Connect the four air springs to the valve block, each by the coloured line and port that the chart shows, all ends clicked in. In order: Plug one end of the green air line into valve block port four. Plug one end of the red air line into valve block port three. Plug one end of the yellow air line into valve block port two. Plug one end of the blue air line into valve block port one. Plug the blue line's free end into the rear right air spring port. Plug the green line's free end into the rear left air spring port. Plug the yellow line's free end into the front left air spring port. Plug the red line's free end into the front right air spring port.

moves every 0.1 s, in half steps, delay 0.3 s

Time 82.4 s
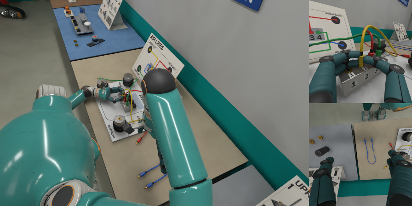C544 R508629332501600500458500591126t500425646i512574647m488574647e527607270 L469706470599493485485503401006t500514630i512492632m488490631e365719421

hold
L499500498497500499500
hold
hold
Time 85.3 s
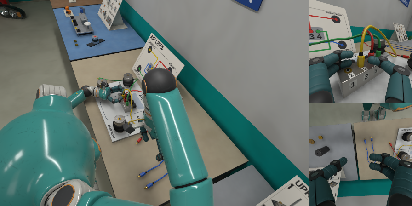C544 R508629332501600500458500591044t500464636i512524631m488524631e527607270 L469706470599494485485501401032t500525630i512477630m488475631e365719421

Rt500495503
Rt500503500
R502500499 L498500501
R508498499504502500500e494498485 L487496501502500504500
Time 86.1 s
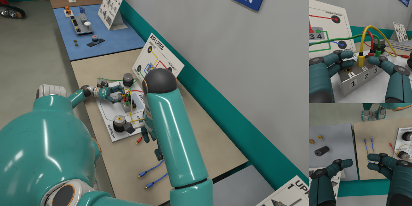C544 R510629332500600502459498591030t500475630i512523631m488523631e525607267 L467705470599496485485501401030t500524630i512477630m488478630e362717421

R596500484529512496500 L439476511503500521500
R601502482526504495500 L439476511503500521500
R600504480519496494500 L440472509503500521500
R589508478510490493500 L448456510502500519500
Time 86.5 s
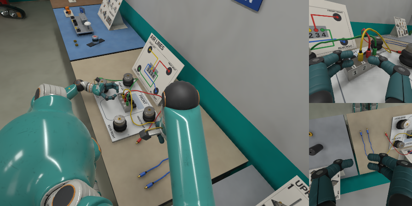C544 R524628330502598521467480592030t500476630i512523631m488523631e522613255 L456701472599508485485501401030t500524630i512477630m488477630e351708423

R573514481504488494500 L463438501501502517500
R553524486 L494430487498502514500
R536532488 L525432474494504511500
R519522494 L557442462486510508500
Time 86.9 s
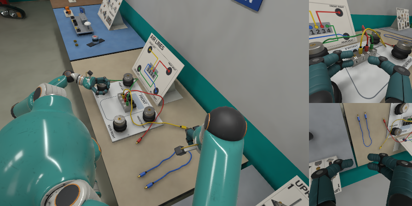C544 R545629327504594533463470588030t500476630i512523631m488523631e521617251 L444693474596524485485500401030t500524630i512477630m488477630e341695427

R505508498502500499500 L578454453479516507500e524456584
L586462447475522507500e539456594
R498500501 L585470445474524509500
L583476441475526513500
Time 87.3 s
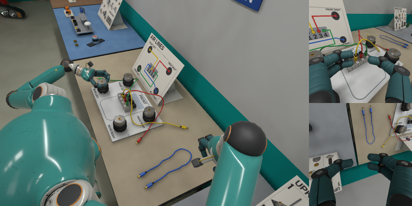C544 R551633325504594534461470587030t500476630i512523631m488523631e521619249 L452680467593531478480492402030t500524630i512477630m488477630e341684440

L582480438478526514500
L578486433481526517500
L576492429483524521500e585434579
L574496424488522523500e595418572
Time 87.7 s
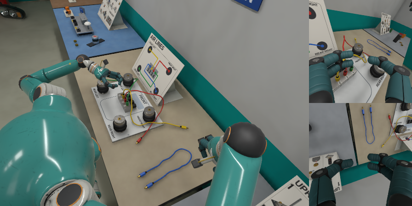C544 R551633325504594534461470587030t500476630i512523631m488523631e521619249 L470674454584532456464472411030t500524630i512477630m488477630e355675461

L569498419493518525500e596406560
L557498425497512523500e588398542
L546498430499508522500e581380526
R500500500e497494499 L533500446502506519500e567380508
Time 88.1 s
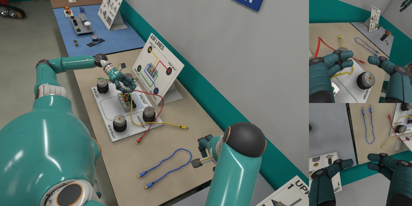C544 R551634325504594534461470587030t500476630i512523631m488523631e521619249 L486672438568539438455456422030t500524630i512477630m488477630e375658476

L519500468503502512500e541418499
R500498500500500500500 L511498480501500508500e527494506
L513500475501500508500e530532513
L517500469504500509500e541528513
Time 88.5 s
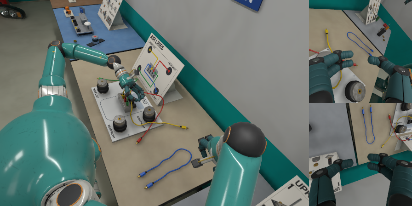C544 R551633325504594534461470587030t500476630i512523631m488523631e520618249 L495672425558549435458449425030t500524630i512477630m488477630e389635479

L518502461506498515500
L521500454508496518500
L520504445509494520500
L520504441510492522500
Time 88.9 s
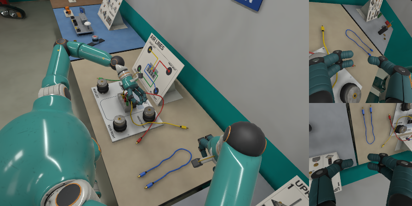C544 R551633325504594534461470587030t500476630i512523631m488523631e520618249 L498672419554554436462448424030t500524630i512477630m488477630e398641482

L518508437511490526500
L517512434514486527500
L514514433517482528500
L511516430517480530500
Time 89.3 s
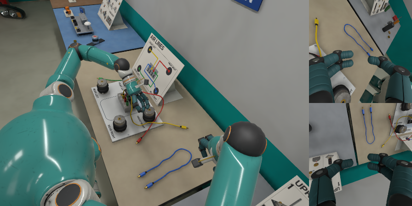C544 R551633325504594534461470587030t500476630i512523631m488523631e520618249 L502674407547567442474448419030t500524630i512477630m488477630e418647483

L508520429518478531500
L507524427521476532500
L503528427523472532500
L500532426523470532500e616474412
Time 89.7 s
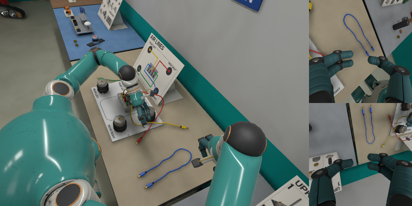C544 R551633325504594534461470587030t500476630i512523631m488523631e520618249 L505678392537582457496455411030t500524630i512477630m488477630e445648476

L496536427521468532500
L494540426523468532500
L492548427522468530500
L490556428520468526500
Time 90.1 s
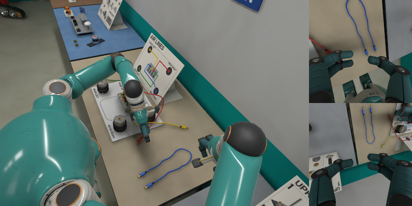C544 R551633325504594534461470587030t500476630i512523631m488523631e520618249 L505685377522595478524473407030t500524630i512477630m488477630e471643457

L489562439515474520500
L490564452510482513500
L493560470503490507500
L495552485
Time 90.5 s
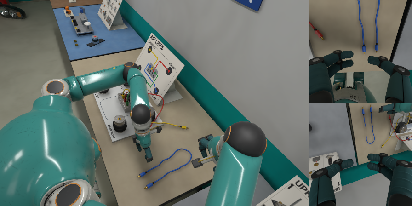C544 R551633325504594534461470587030t500476630i512523631m488523631e520618249 L503696362504600497549495413030t500524630i512477630m488477630e486645435

L498532495
hold
hold
L500500500
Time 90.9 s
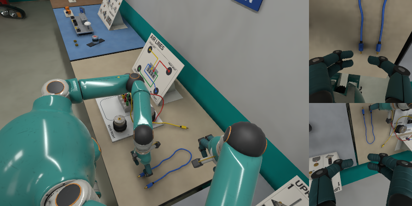C544 R551633325504594534461470587030t500476630i512523631m488523631e520618249 L501708356500600500554500416030t500524630i512477630m488477630e488651430

L502502499
L506516504
L513534510500498500500
L513546510502496499500
L511550506502496499500
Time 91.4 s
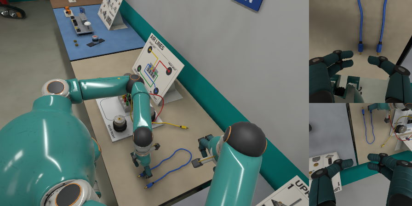C544 R551633325504594534461470587030t500476630i512523631m488523631e520618249 L502709356500600500554500416030t500524630i512477630m488477630e488652430

L505544502
L500534500
L500522500
L500514500
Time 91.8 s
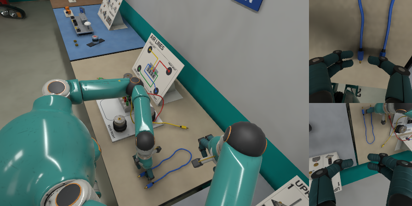C544 R551633325504594534461470587030t500476630i512523631m488523631e520618249 L504719358500600501556501417030t500524630i512477630m488477630e487657430

L500508500
hold
hold
hold
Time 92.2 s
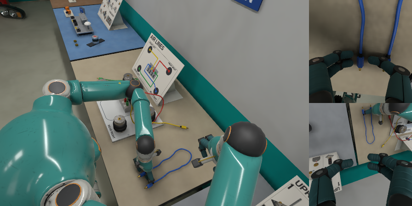C544 R551633325504594534461470587030t500476630i512523631m488523631e520618249 L504723358500600501556500417030t500524630i512477630m488477630e487659430

Lt500495500i500505500m500505500
hold
Lt500495500m500505500
Lt500497500i500505500m500505500
Lt500498500i500505500m500505500
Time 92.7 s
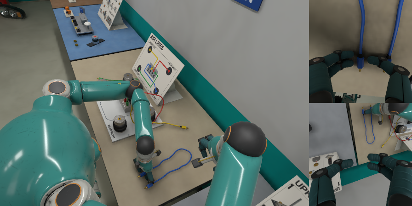C544 R551633325504594534461470587030t500476630i512523631m488523631e520618249 L504723358500600501556500417024t500521630i512480630m488480631e487659430

Lt500498499m500505500
Lt500497500i500505500m500505500
Lt500496500i500505500m500505500
Lt500501500m500501500
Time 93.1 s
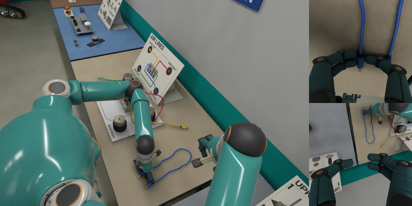C544 R551633325504594534461470587030t500476630i512523631m488523631e520618249 L504723358500600501556500417016t500518630i512485630m488485631e487659430

Li500505501m500499500
Li500505500
Lt500499500i500500499m500501500
Lt500493497i500503497m500506497
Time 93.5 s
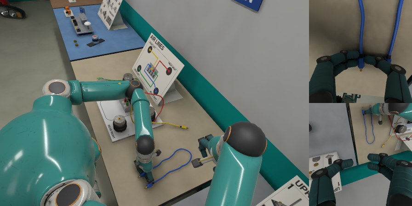C544 R551633325504594534461470587030t500476630i512523631m488523631e520618249 L504723358500600501556500417012t500518630i512490631m488487631e487659430

Lt500487494i500507495m500510495
L500498500t500484491i500511494m500513493
L500494500t500488493i500509495m500510495
L500486500
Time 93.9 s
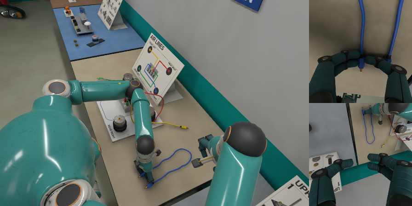C544 R551633325504594534461470587030t500476630i512523631m488523631e520618249 L504723358500600501556500417009t500516629i512491630m488488630e487659430

L500478500t500489494i500509496m500510496
L500472500
L500468500
L500474500t500488493i500510495m500511495
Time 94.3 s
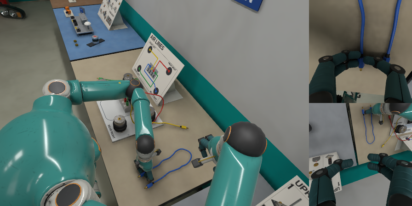C544 R551633325504594534461470587030t500476630i512523631m488523631e520618249 L504720358500600501556500417006t500514629i512492630m488490630e487658430

L500486500
hold
hold
hold
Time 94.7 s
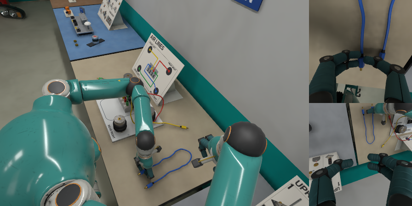C544 R551633325504594534461470587030t500476630i512523631m488523631e520618249 L504715358500600501556500417006t500514629i512493631m488490631e487655431

L496474502
L492446506
L479428516
L465420529498500501500
L449418544489508500500e470454561
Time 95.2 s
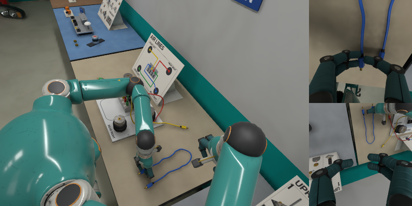C544 R551633325504594534461470587030t500476630i512523631m488523631e520618249 L504711358500600500556500417006t500514630i512493631m488490631e487652431

L440422553480518500500t500485491i500511493m500512493e452468589
L440434557470526502500t500484490i500513492m500513493
L445446559464530503500t500482488i500514491m500515491
L452456556461530500500
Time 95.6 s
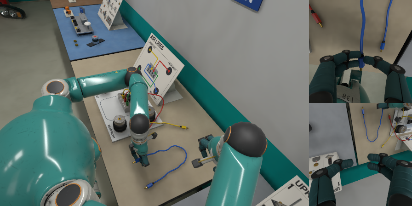C544 R551633325504594534461470587030t500476630i512523631m488523631e520618249 L495694365501600495553495415006t500514630i512493631m488490631e481643444

L457464552458528499500
L462468552458526499500
L465470550458524499500
L468474551458522499500
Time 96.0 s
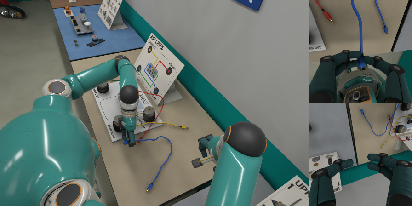C544 R551633325504594534461470587030t500476630i512523631m488523631e520618249 L483683377498595468534471410005t500514630i512493631m488490631e461648467

L469476553458520499500
L467476558458516499500
L466478563459512496500
L467480569459508492500
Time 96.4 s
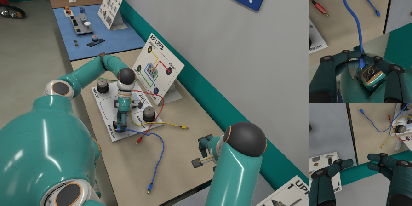C544 R551633325504594534461470587030t500476630i512523631m488523631e520618249 L476676387491580441518443420005t500514630i512493631m488490631e436656479

L468482571460506489500
L471486569468502486500e389480501
L475490568476500484500e406472495
L478492564481496482500e419504490
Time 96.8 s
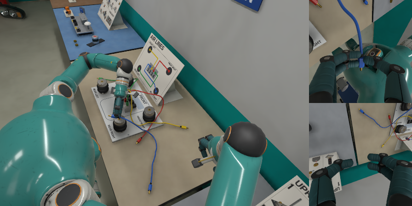C544 R551633325504594534461470587030t500476630i512523631m488523631e520618249 L468671401490559420509421440005t500514630i512493631m488490631e409658483

L480496563484490479500e429550483
L483500566487486475500e431570478
L483504571494480472500
L485508576501474467500
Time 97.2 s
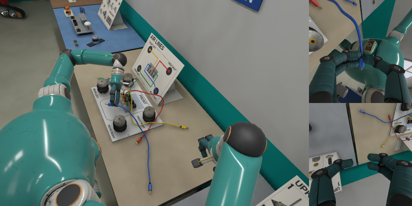C544 R551633325504594534461470587030t500476630i512523631m488523631e520618249 L463668415499545410499410455005t500514630i512493631m488490631e390659481

L487512574506472464500
L489514570513470466500
L493514564518468466500
L495514559520468467500
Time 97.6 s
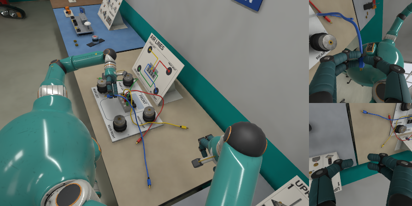C544 R551633325504594534461470587030t500476630i512523631m488523631e520618249 L460668431524539411486411457005t500514630i512493631m488490631e376674473

L496516554523470468500t500483489m500515492
L497516552525470467500t500486491i500511493m500512494
L499516548528468468500e467546449
L500518546530468469500e470544447
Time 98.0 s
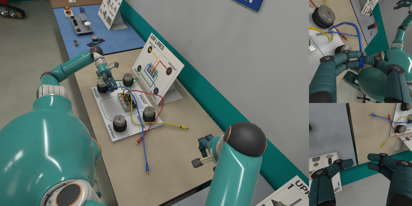C544 R551633325504594534461470587030t500476630i512523631m488523631e520618249 L459672445553540426476423441005t500514630i512493631m488490631e366685464

L502518545530470469500t500486492e478548444
L502518545530470469500
L502518540530468469500
L504520538531468471500
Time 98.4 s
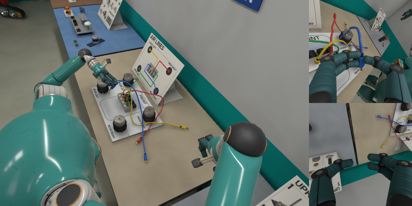C544 R551633325504594534461470587030t500476630i512523631m488523631e520618249 L460675456578538450476443421005t500514630i512493631m488490631e360696452

L505522537529468472500
L505524537529468472500
L505528535531470471500
L506530533532472473500
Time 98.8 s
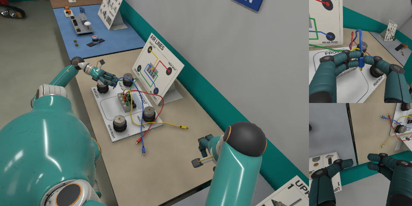C544 R551633325504594534461470587030t500476630i512523631m488523631e520618249 L461679466593527477487467406005t500514630i512493631m488490631e360708437

L510542528528474475500
L514554527523478479500
L515560520518484486500t500485490i500512492m500513493
L514556511511490491500
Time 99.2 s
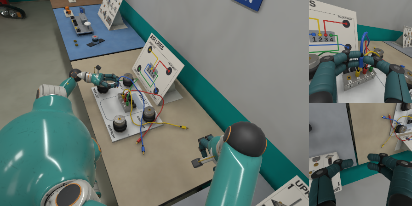C544 R551633325504594534461470587030t500476630i512523631m488523631e520618249 L462685474600509503504491401005t500514630i512493631m488490631e367721418

L507538506507494495500t500486491i500511493m500512494
L503518503
L501506502
hold
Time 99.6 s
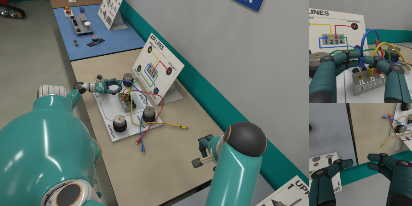C544 R551633325504594534461470587030t500476630i512523631m488523631e520618249 L465697478599498514514501401005t500514630i512493631m488490631e375726407

hold
L497506499
L497510497497500499500
L497512497
